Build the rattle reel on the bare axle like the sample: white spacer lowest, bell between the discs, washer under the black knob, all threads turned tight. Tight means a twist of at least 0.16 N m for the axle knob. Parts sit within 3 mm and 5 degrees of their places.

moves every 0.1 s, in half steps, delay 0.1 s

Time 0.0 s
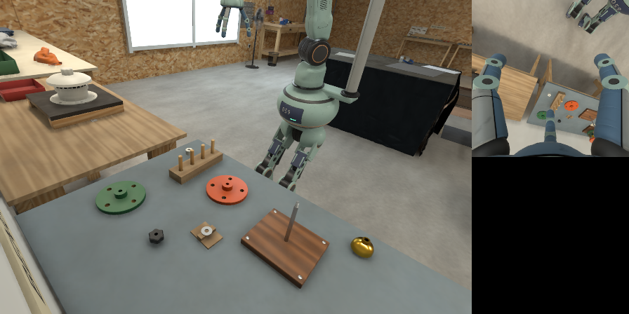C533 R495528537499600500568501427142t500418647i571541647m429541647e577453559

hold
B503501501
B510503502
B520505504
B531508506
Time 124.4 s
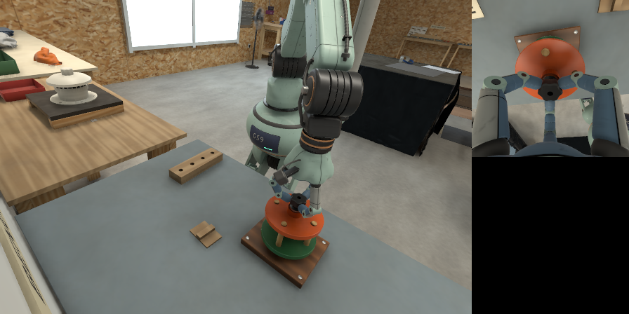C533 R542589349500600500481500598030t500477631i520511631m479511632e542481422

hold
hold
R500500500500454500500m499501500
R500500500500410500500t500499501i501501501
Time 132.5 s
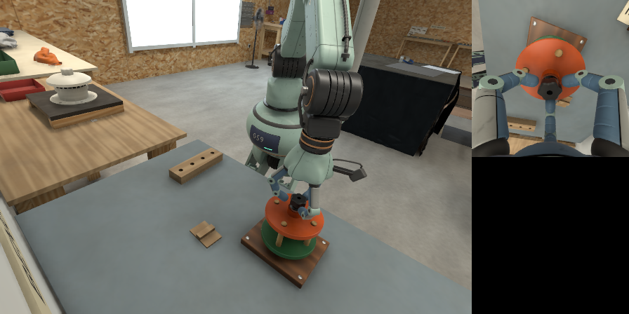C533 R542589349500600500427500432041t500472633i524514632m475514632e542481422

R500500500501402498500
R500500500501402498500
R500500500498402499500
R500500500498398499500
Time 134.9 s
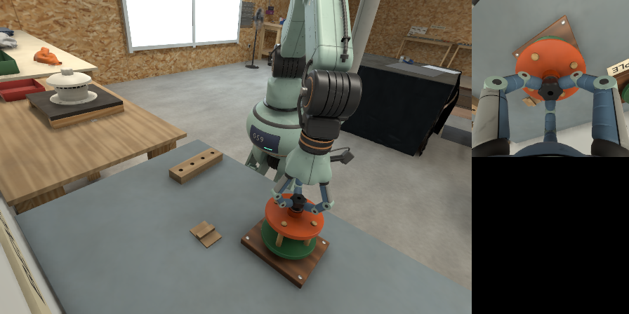C533 R542590349500600500461500408027t500478631i519510631m482510631e542481422

R500498500499598502500
R500498500499600502500i490496494
R500498500500598500500m509496494
R498498499500600500500
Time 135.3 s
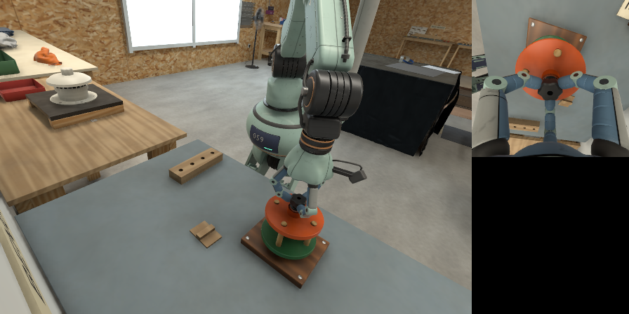C533 R542590349500600500409500460027t500478631i519510631m482510631e542481422

R498498499500600500500
R498498499500600500500
R499498497500598500500
R499498497502590501500
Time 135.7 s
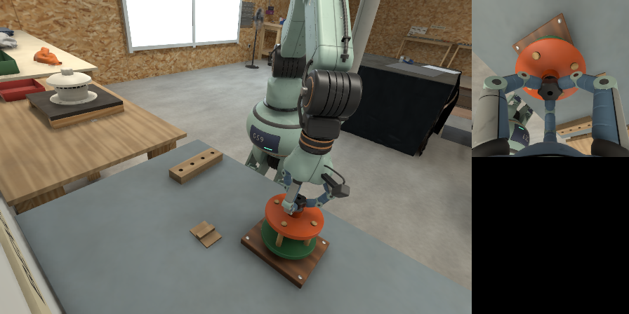C533 R542590349500600500403500524027t500478631i519510631m482510631e542481422

R498498499502568501500
R498498499500554500500
R498498499500550500500i489497494m508492494
R498498499500538500500
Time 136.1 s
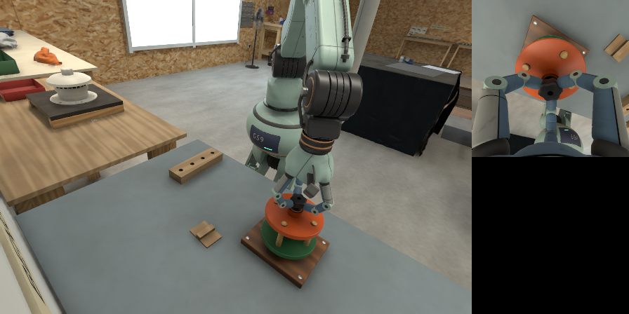C533 R542590349500600500430500571027t500478631i520508631m483512631e542481422

R498498499500518500500i488499494
hold
hold
R496498498500494500500t500503498i493499497m504495497
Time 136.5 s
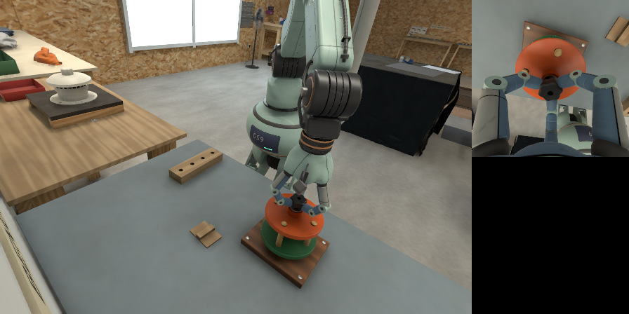C533 R542590349500600500443500582027t500478631i520508631m483513631e542481422

R496498498500486500500t500499500i500499500m501500500
Rt500498500i502501500m498501500
R498496499t500496500i504502500m497502500
R498486499t500491502i508505501m492504500
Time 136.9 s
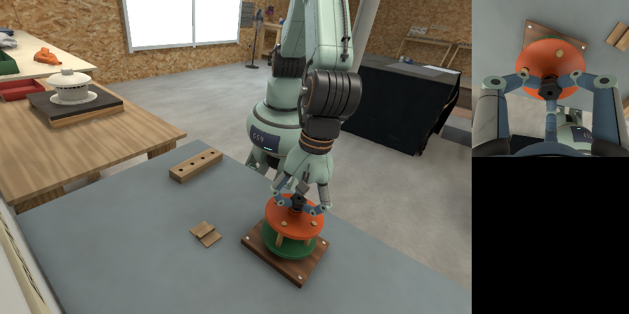C533 R542589349500600500438500579031t500476632i521509631m481513632e542481422

R500470500t500492501i506506501m491504500
R502442501m494502501
R502420501i501503500
R500410500
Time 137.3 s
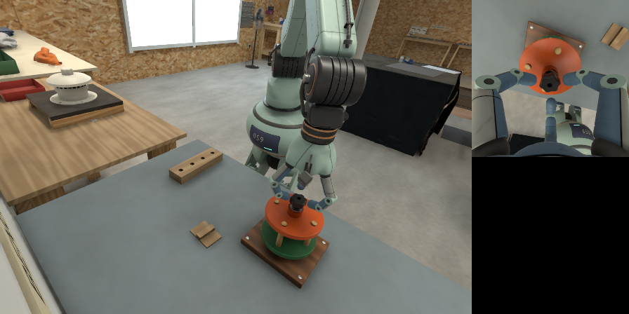C533 R542582349500600500438500579047t500468633i527514632m473517632e542478425

R499414497t500501500i500501500m500499500
R501436498t500501500
R500462500
R500480500
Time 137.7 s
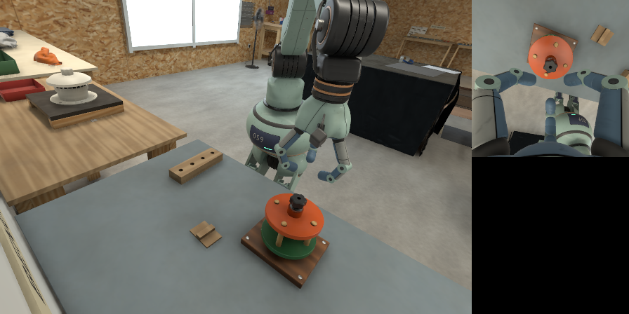C533 R542564349500600500438500579047t500468633i527515632m472516633e543473431

R500494500
hold
hold
hold
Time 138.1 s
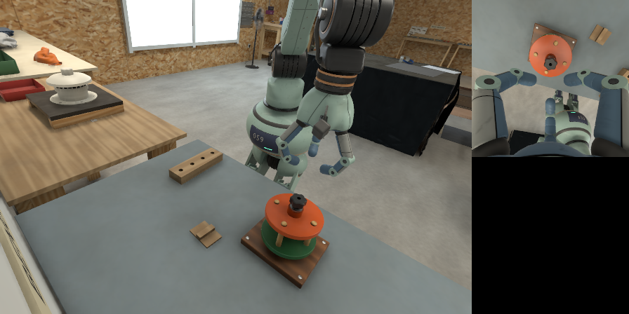C533 R542562349500600500438500579047t500468633i527515632m472516633e543472431

hold
hold
hold
hold
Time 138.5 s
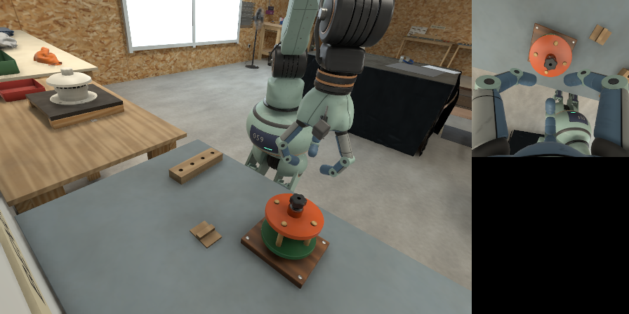C533 R542562349500600500438500579047t500468633i527515632m472516633e543472431

hold
hold
hold
hold
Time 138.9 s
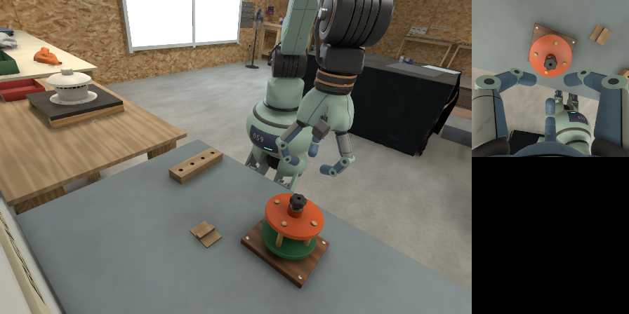C533 R542562349500600500438500579047t500468633i527515632m472516633e543473431

done
